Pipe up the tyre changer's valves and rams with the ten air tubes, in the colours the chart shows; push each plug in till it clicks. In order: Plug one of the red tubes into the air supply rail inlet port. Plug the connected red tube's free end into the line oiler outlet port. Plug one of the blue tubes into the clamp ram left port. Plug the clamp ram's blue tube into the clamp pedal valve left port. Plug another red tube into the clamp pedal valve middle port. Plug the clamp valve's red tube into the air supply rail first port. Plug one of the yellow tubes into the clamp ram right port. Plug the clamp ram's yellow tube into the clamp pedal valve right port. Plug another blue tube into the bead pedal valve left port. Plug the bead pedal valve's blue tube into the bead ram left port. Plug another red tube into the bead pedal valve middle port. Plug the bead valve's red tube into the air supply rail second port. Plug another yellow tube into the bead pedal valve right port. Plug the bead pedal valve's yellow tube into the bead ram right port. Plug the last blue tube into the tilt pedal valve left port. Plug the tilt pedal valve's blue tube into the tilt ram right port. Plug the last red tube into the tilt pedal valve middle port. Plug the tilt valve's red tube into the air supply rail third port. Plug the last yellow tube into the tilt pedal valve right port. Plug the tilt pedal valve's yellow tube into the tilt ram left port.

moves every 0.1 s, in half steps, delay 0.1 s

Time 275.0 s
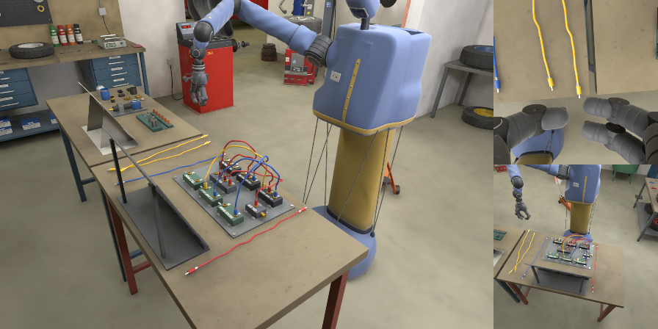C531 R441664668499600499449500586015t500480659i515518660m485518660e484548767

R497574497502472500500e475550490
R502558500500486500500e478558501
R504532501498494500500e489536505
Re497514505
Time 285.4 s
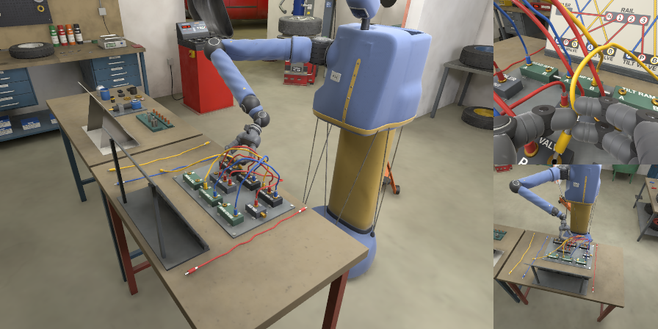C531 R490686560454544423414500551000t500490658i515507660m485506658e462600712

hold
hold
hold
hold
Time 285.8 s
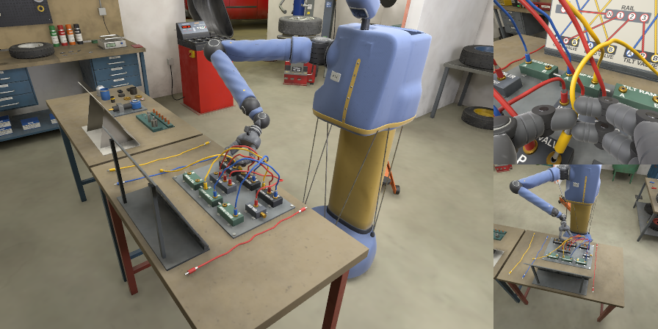C531 R489688560454544423414500551000t500490658i515507660m485506658e462601712

hold
hold
hold
R504496499
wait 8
R503502497
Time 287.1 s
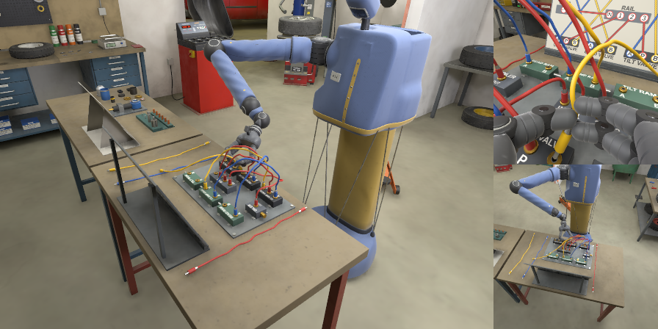C531 R490688560454544423414500551000t500490658i515507660m485506658e462601712

R503506497
R503506497
R503504497
R503506497
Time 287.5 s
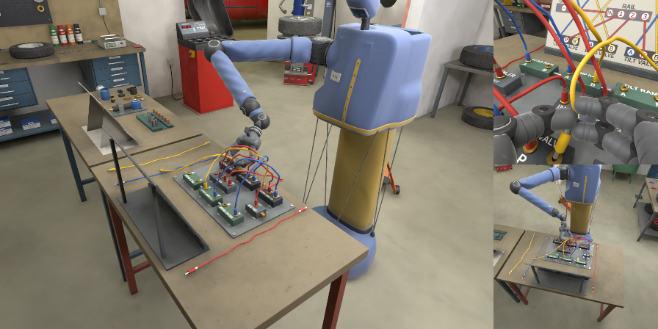C531 R490689560454544423414500551000t500490658i515507660m485506658e462602711

R504508499
R508504500
R513498503
R523494509t500518488i500483490m500488493
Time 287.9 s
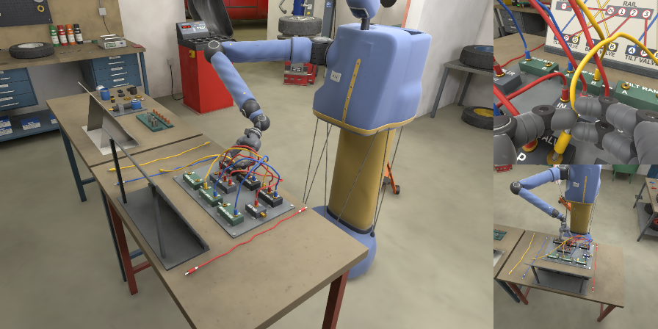C531 R490690560454544423414500552000t500490658i515507660m485506658e462603710

R532490515t500516489i500485491m500489494
R537490516t500514491i500486492m500491495
R536494514m500490494
R527498508t500515490m500488493
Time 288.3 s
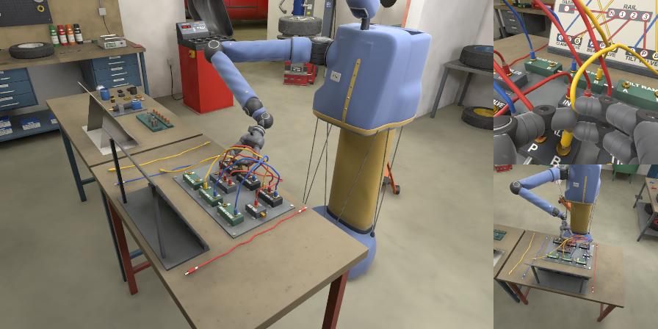C531 R494688562454544423414500552000t500490658i515508661m485508660e462602711

R513502501
Ri500485491m500486491
Rt500516489i500484491m500485491
Ri500484490
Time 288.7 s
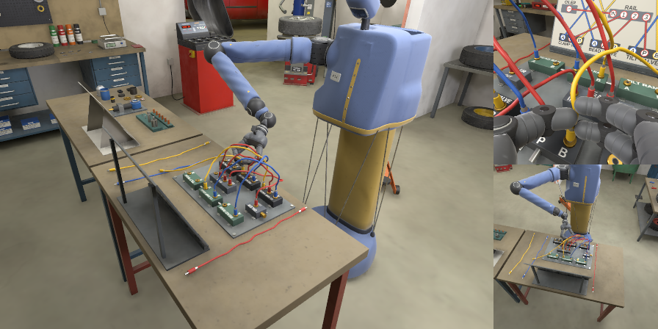C531 R497688563453544423414500552000t500490659i515508661m485510661e462603710

R506500500t500517488m500485490
Ri500483490m500484490
hold
Rt500518487i500482489
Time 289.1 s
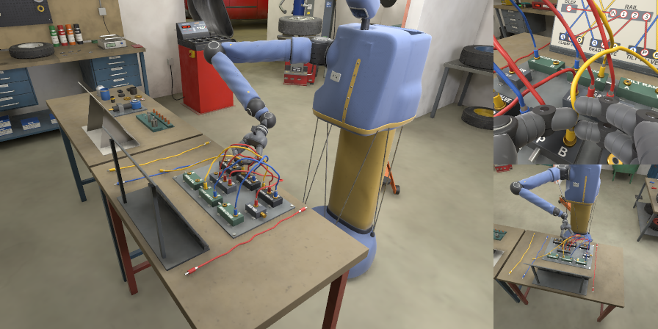C531 R497689563454544423414500552000t500490659i515508661m485510661e462603710

Rm500483489
hold
R508500498t500519486i500481488
R510506498m500482488
R512512499
R510518500
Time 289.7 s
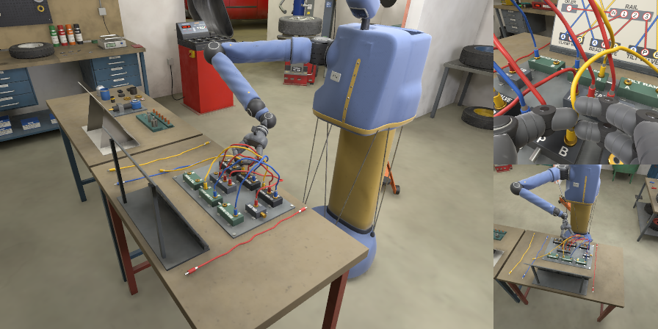C531 R497689563453544423414500552000t500490659i515508661m485510661e462603710

R508520498e501508496
R508520498e500502490
R510518498
hold
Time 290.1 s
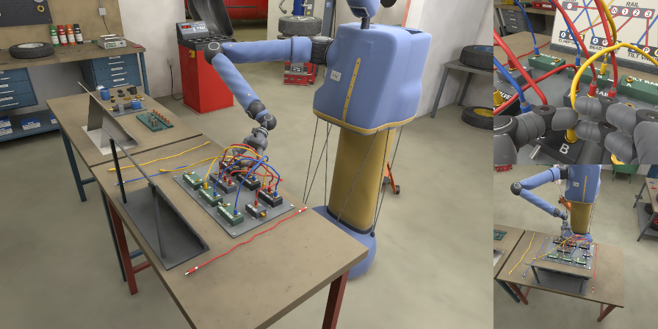C531 R497691563453544423414500552000t500490659i515508661m485510661e462604708

hold
hold
hold
R508512500t500517488i500483490m500484490e498478482
R508508500t500506493i500494494m500493494
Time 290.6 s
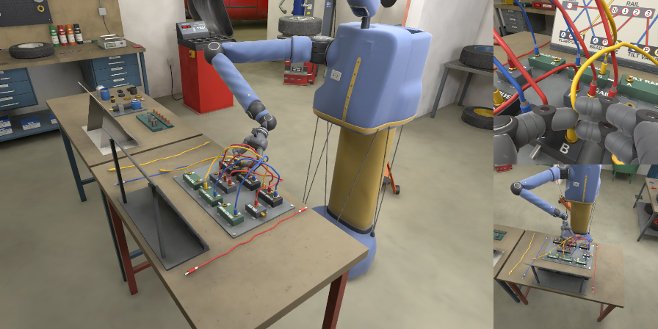C531 R497691563453544423414500552000t500491658i515508661m485510661e462604708

R510504500t500494499i500506498m500504498
R509502502t500490501i500510500m500507499
R510496508t500489502i500512501m500507499
R512486514t500492502i500510502m500506500
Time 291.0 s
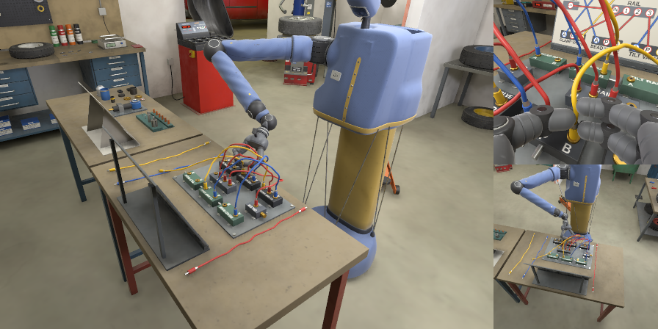C531 R498691563454544423414500551004t500486657i515512659m485514660e462600706

R515476517t500497500i500504500m500502500
R517472518t500501500i500500499
R516460513t500501500i500498500
R518452506
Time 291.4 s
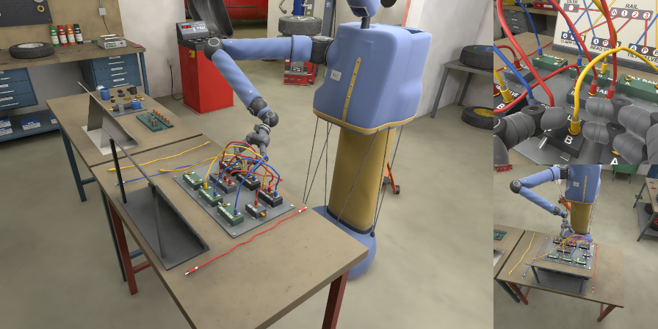C531 R500688566454544423414500551017t500479659i515520660m485519660e462598709

R513468501
R506486499
hold
R502498500
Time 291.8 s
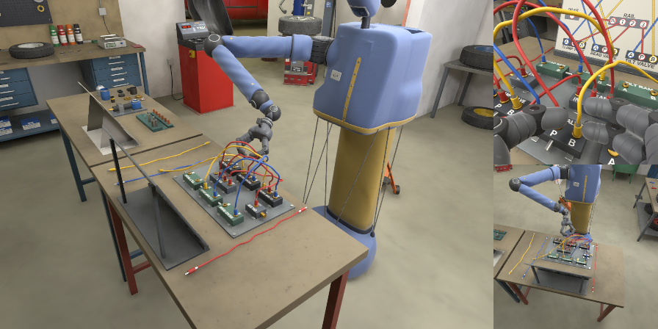C531 R502681567454544423414500551016t500480659i515518660m485518660e462594710

R506496499
R510488500503500497500e502474493
R509478502506502492500e502454485
R505474505508502492500e505436480
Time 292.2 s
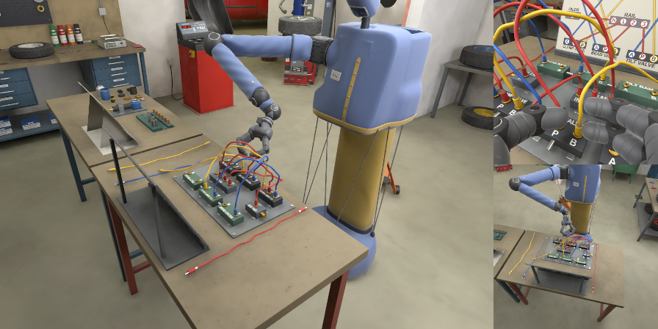C531 R503680567455546423414501551016t500480659i515518660m485518660e462592709

R502474508510504491500e507432471
R503474505510504491500e510438473
R503472505512504489500
R506454507512506483500
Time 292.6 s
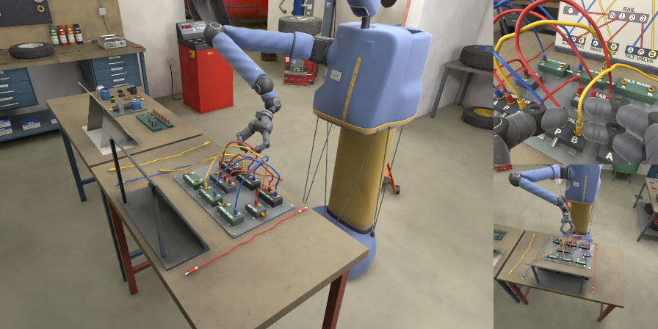C531 R504675569457553427415504553016t500480659i515518660m485518660e463580704

R508432508515512476500
R511422510518514473500e532382480
R509406510515522468500e534384498
R504384507506534459500e536392520
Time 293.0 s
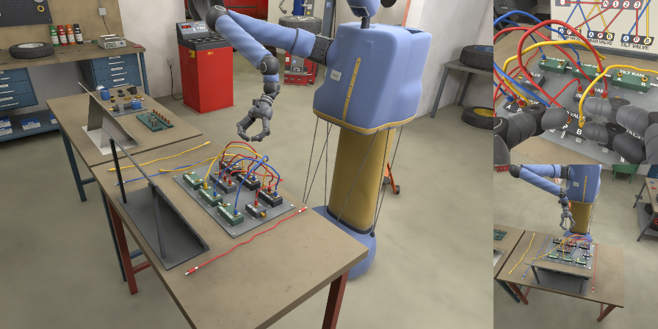C531 R505662571462566436421513560016t500480659i515518660m485518660e468559699

R489384507498546451500e532416535
R468412504493558446500e515456544
R447442503488566443500e502488543
R436466501488568445500e495508536
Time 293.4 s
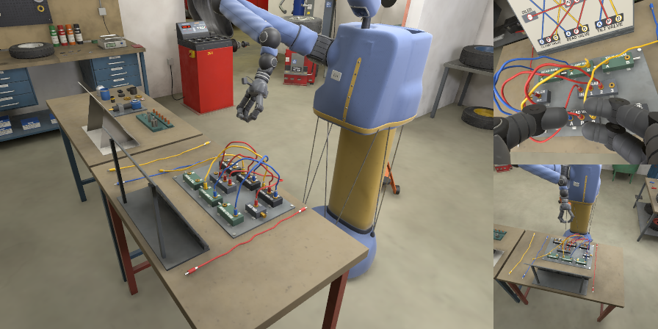C531 R500641572467578446458539582016t500480659i515518660m485518660e474542705

R430478501489570447500e493516529
R430488501489572449500e491522521
R429492503488574453500e489524515
R427498504491574455500e488528509
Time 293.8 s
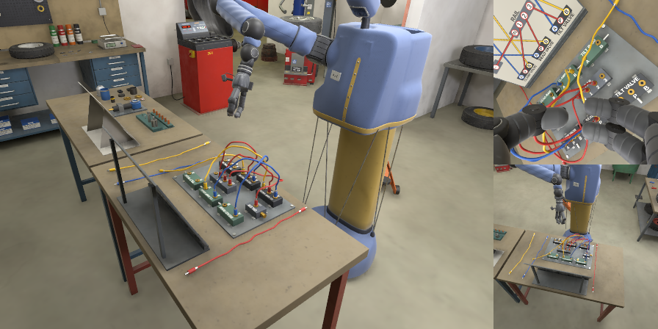C531 R484638573474586455523550583016t500480659i515518660m485518660e473544711

R425502504491574457500e488530503
R422502503494578458500e490528492
R424504502495578462500e491524482
R424504502497580464500e491524480
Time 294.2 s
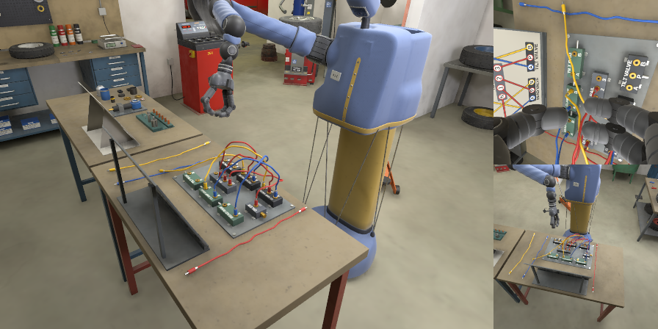C531 R467639574479591464577537551016t500480659i515518660m485518660e471549711

R424504502498580466500e500502473
R423506505498580467500e504490468
R425502504501582471500e509482461
R424504502501584473500e511482452
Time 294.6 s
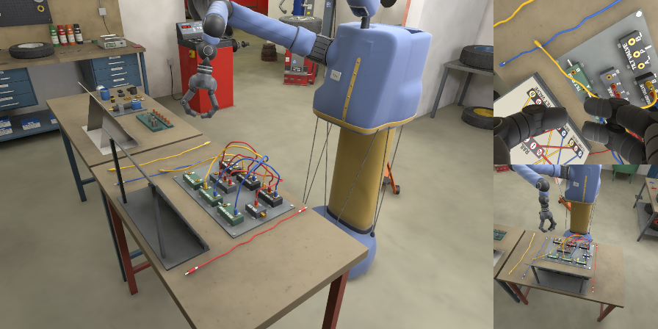C531 R450641575486596474599514496016t500480659i515518660m485518660e471549706

R422504503504584474500e515478443
R422506503504584476500e511490437
R424510502505586480500e512496431
R427518504506586482500e508510424
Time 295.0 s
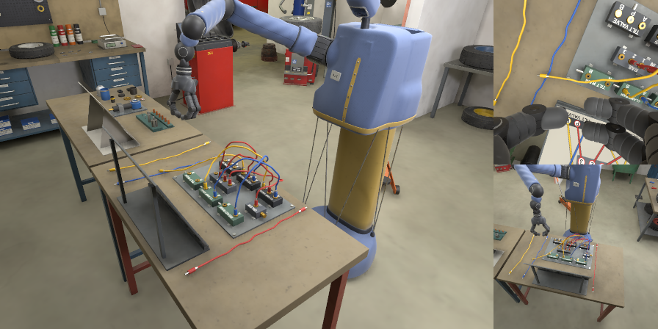C531 R432643576492598485578497437016t500480659i515518660m485518660e474545695

R431526503508586484500e510514417
R433538502509586485500e507532412
R438554501508586490500e505544412
R445574503508584492500e502562417
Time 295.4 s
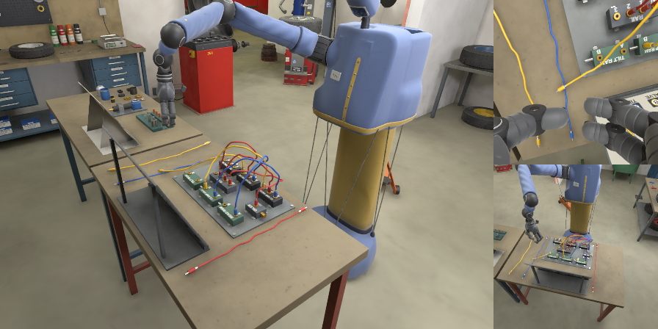C531 R417650577498600494523495403016t500480659i515518660m485518660e476547679

R455584503507576496500e495576431
R471594501506562499500e489586449
R488592501502546500500e486578470
R498576500500532500500
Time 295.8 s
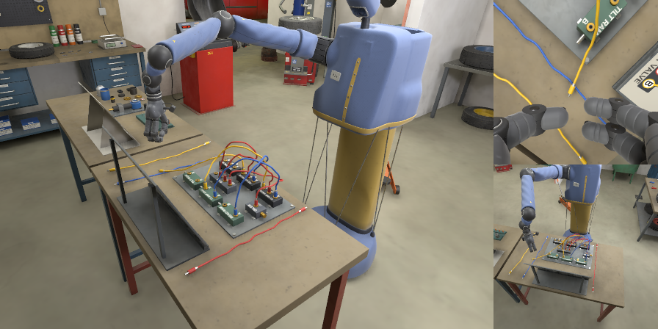C531 R408670578501600500471500404016t500480659i515518660m485518660e475561666

R502546501500518502500
R506520500
hold
R504496499
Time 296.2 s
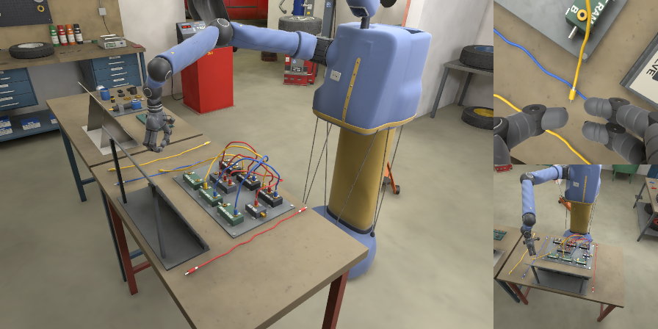C531 R408679578500600500460500408016t500480659i515518660m485518660e473569665

hold
R508520498496504493500
R516560496489512482500
R517590496486516477500
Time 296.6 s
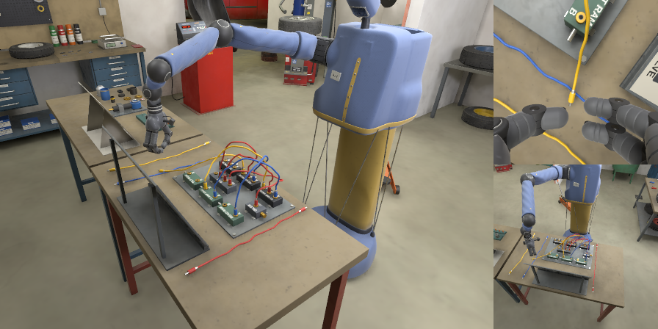C531 R409682578504600498458500409016t500480659i515518660m485518660e473571665

R518598498485516475500
R516586498489514480500
R512566499493510487500e502560485
R510546498
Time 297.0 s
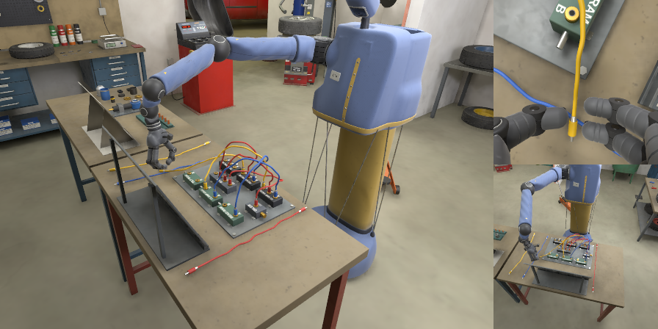C531 R412702577519597489449500414016t500480659i515518660m485518660e470588666

R506530499
R504520501500500500500
R502508501
hold
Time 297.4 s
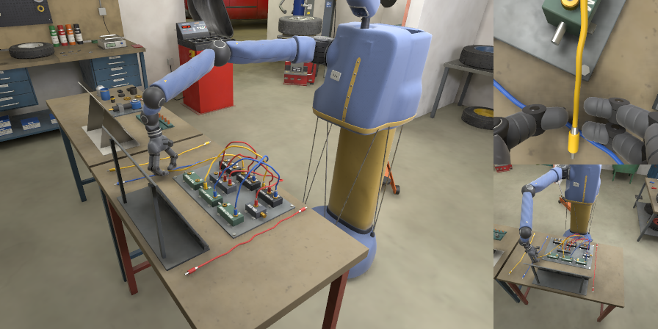C531 R412709576521597488448500415016t500480659i515518660m485518660e470593665

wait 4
R504496501
hold
hold
Rt500505500i500495500m500495500
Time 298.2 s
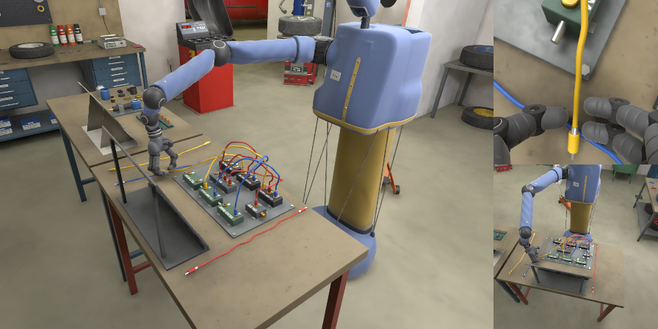C531 R412709577520597488448500415016t500480659i515518660m485518660e470593665

hold
R504498501i500495500
Rt500504500i500495500m500495500
Rt500504500i500495500m500495500
